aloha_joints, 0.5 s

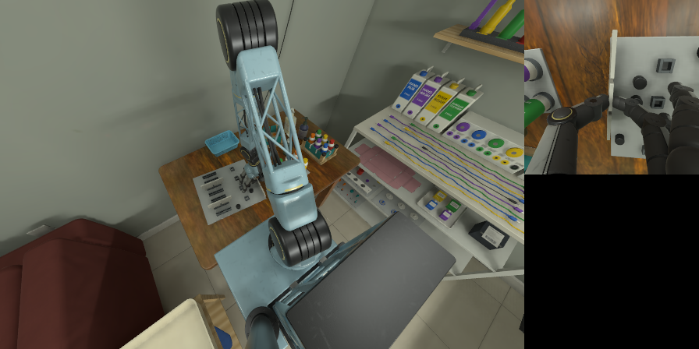R joints 12 40 -3 135 -28 6 -65, 481 -131 70, -2 -8 -100, 18 98 -8, 0, tips 0 -14 173, 30 100 175, 0 8 175, -30 98 175. Torso joints 568. Camera -1 163 948, 47 -32 -82, -56 -83 0
[0.201, 0.703, -0.053, 2.350, -0.492, 0.099, -1.138, 0.00, 0.000, -0.014, 0.173, 0.030, 0.100, 0.175, 0.000, 0.008, 0.175, -0.030, 0.098, 0.175, 0.568]

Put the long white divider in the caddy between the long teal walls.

[0.333, 0.605, 0.053, 2.301, -0.420, 0.264, -1.138, 0.00, 0.000, 0.016, 0.156, 0.030, 0.099, 0.175, 0.000, -0.035, 0.144, -0.030, 0.095, 0.176, 0.568]
